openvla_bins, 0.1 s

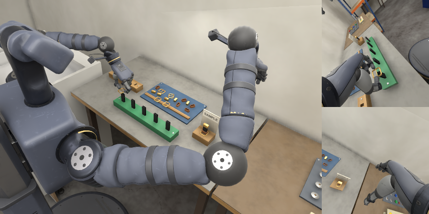R 265 -74 809, -3 75 66, 73 -43 53, 96, tips 15 -12 123, 21 106 124, 4 106 125, -13 107 122, -28 104 102. L -179 -76 1155, -4 75 66, -76 -45 47, 15, tips 18 -26 107, 17 -67 108, 6 -45 63, -10 -42 56, -22 -41 51. Base. Camera 802, 3 -75 -66

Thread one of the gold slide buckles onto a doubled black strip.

128 128 128 128 128 128 255 128 128 128 128 128 128 128 128 128 128 128 128 128 128 128 128 129 130 129 127 126 0 128 128 128 128 128 128 128 128 128 128 128 128 128 128 128 128 128 128
